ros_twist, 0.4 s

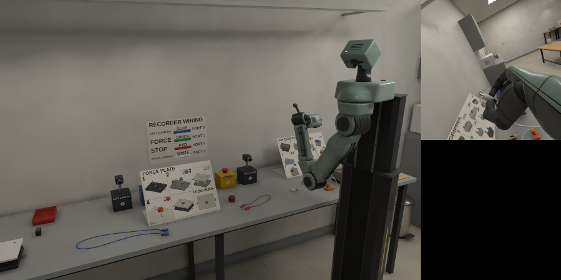R -203 -447 1269, -53 -72 -45, -83 54 12, 1, tips 22 40 129, 25 66 131, 8 54 76, -14 52 68. Base. Camera 1367 728 1707, -55 -79 -28, -82 58 -3

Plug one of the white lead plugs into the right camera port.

twist: {linear: {x: 0.106, y: -0.097, z: -0.242}, angular: {x: 0.45, y: -0.39, z: 0.27}}
gripper: {position: 0.000}
thumb: {thumb_x: 0.000, thumb_y: 0.000, thumb_z: 0.000}
index: {index_x: 0.000, index_y: 0.000, index_z: 0.000}
middle: {middle_x: 0.000, middle_y: 0.000, middle_z: 0.000}
ring: {ring_x: 0.000, ring_y: 0.000, ring_z: 0.000}
cmd_vel: {linear: {x: 0.000, y: 0.000}, angular: {z: 0.000}}
